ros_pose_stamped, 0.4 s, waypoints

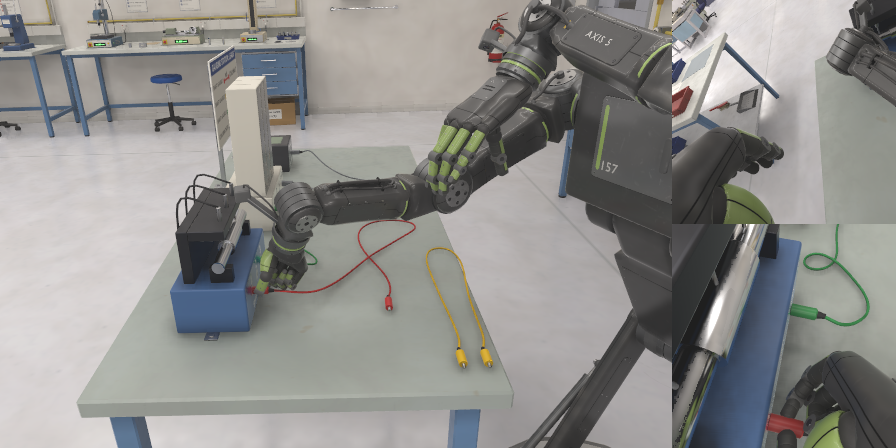R 687 -263 919, 53 2 -85, -52 -78 -35, 1, tips 14 36 105, 18 58 108, 7 45 63, -10 43 56, -22 42 51. L 428 -10 1188, 0 0 -100, -100 0 0, 96, tips 15 12 123, 21 -106 124, 4 -106 125, -13 -107 122, -28 -104 102. Base. Camera 885 579 1446, -36 -84 -41, -91 40 -3
right_pose: {position: {x: 0.6866, y: -0.2629, z: 0.9191}, orientation: {x: -0.907, y: 0.317, z: -0.256, w: 0.103}}
right_gripper: {position: 0.0005}
right_thumb: {thumb_x: 0.0140, thumb_y: 0.0359, thumb_z: 0.1050}
right_index: {index_x: 0.0183, index_y: 0.0579, index_z: 0.1082}
right_middle: {middle_x: 0.0067, middle_y: 0.0450, middle_z: 0.0632}
right_ring: {ring_x: -0.0105, ring_y: 0.0431, ring_z: 0.0559}
right_little: {little_x: -0.0219, little_y: 0.0419, little_z: 0.0511}
left_pose: {position: {x: 0.4278, y: -0.0101, z: 1.1876}, orientation: {x: 0.707, y: -0.707, z: -0.001, w: 0.001}}
left_gripper: {position: 0.0960}
left_thumb: {thumb_x: 0.0150, thumb_y: 0.0120, thumb_z: 0.1231}
left_index: {index_x: 0.0211, index_y: -0.1056, index_z: 0.1242}
left_middle: {middle_x: 0.0040, middle_y: -0.1062, middle_z: 0.1253}
left_ring: {ring_x: -0.0126, ring_y: -0.1069, ring_z: 0.1215}
left_little: {little_x: -0.0281, little_y: -0.1044, little_z: 0.1022}
base: {forward: 0.0000, left: 0.0000, turn_left: 0.000}

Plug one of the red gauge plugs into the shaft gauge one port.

right_pose: {position: {x: 0.6875, y: -0.2628, z: 0.9200}, orientation: {x: -0.907, y: 0.317, z: -0.256, w: 0.103}}
right_gripper: {position: 0.0076}
right_thumb: {thumb_x: 0.0132, thumb_y: 0.0306, thumb_z: 0.1050}
right_index: {index_x: 0.0181, index_y: 0.0639, index_z: 0.1085}
right_middle: {middle_x: 0.0068, middle_y: 0.0450, middle_z: 0.0633}
right_ring: {ring_x: -0.0107, ring_y: 0.0435, ring_z: 0.0558}
right_little: {little_x: -0.0214, little_y: 0.0413, little_z: 0.0518}
left_pose: {position: {x: 0.4270, y: -0.0105, z: 1.1879}, orientation: {x: 0.707, y: -0.707, z: -0.002, w: 0.000}}
base: {forward: 0.0002, left: -0.0001, turn_left: 0.000}
